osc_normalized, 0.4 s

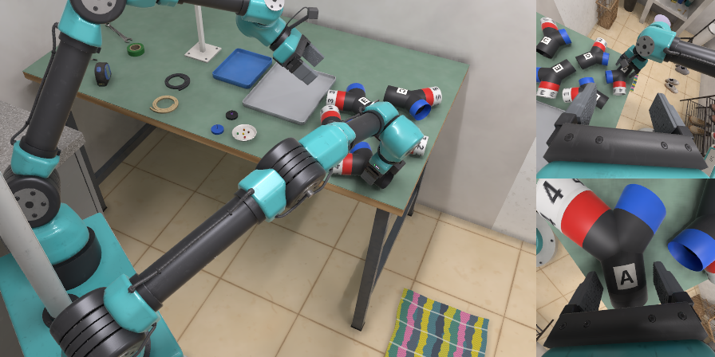R 844 -73 50, 8 37 -93, 97 20 16, 78. L 738 106 322, 49 -62 -62, -73 -67 10, 82. Camera 35 -765 1109, 37 57 -73, 83 -55 -1

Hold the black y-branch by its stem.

[0.009, 0.035, -0.101, 0.000, 0.000, 0.000, -0.66, 0.000, 0.000, 0.000, 0.000, 0.000, 0.000, -0.74]
